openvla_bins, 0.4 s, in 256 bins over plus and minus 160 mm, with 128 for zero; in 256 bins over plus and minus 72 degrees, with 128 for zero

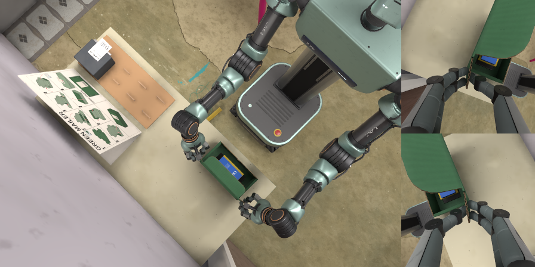R -8 83 1333, 18 50 85, -91 41 -5, 0, tips 0 -8 145, 12 6 146, -12 8 147. L 170 266 1311, -39 -8 92, 44 -89 10, 0, tips 0 8 145, 12 -6 146, -12 -9 146. Base. Camera 2337, 0 -13 -99

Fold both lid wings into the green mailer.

138 126 129 129 146 163 0 128 128 128 128 128 128 128 128 128 130 117 129 141 125 91 0 128 128 128 128 128 128 128 128 128 128 128 128
